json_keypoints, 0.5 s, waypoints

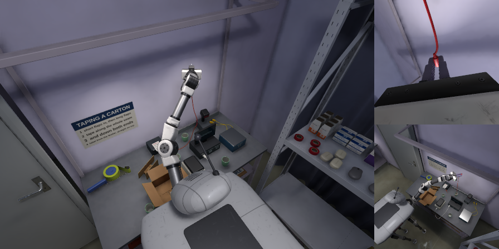R 887 -373 697, 86 -49 -14, 49 87 1, 11. Base. Camera -80 179 1253, 65 -35 -68, -48 -88 -1
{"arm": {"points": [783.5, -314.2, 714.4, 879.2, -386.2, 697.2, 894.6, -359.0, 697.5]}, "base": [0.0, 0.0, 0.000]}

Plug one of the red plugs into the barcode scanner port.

{"arm": {"points": [772.7, -366.9, 671.9, 884.2, -407.5, 651.1, 889.4, -388.2, 651.3]}}
